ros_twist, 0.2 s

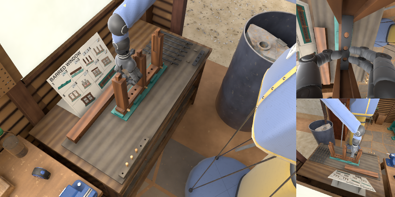R 760 -84 224, -8 0 -100, -99 13 8, 18, tips 0 -22 159, 15 19 161, -15 19 161. Base. Camera 345 605 1239, 22 -51 -83, -91 -41 0

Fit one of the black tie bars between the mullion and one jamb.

twist: {linear: {x: 0.000, y: -0.001, z: -0.073}, angular: {x: 0.00, y: 0.00, z: 0.00}}
gripper: {position: 0.004}
thumb: {thumb_x: 0.000, thumb_y: 0.000, thumb_z: 0.000}
index: {index_x: 0.000, index_y: 0.000, index_z: 0.000}
middle: {middle_x: 0.000, middle_y: 0.000, middle_z: 0.000}
cmd_vel: {linear: {x: 0.000, y: 0.000}, angular: {z: 0.00}}
